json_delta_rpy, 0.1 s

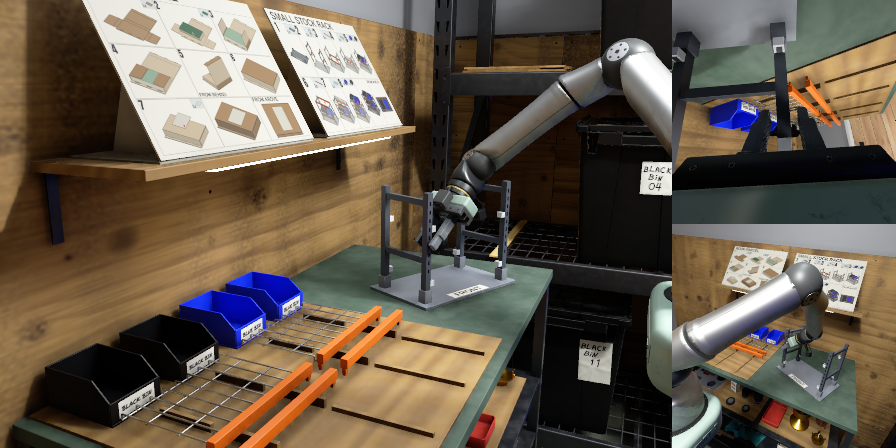R 578 -128 991, 30 64 -71, -91 43 0, 32. Base. Camera 176 1080 1319, 45 -86 -22, -89 -46 0

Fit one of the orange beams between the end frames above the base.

{"arm": {"position": {"x": -2.9, "y": -5.6, "z": 8.7}}}
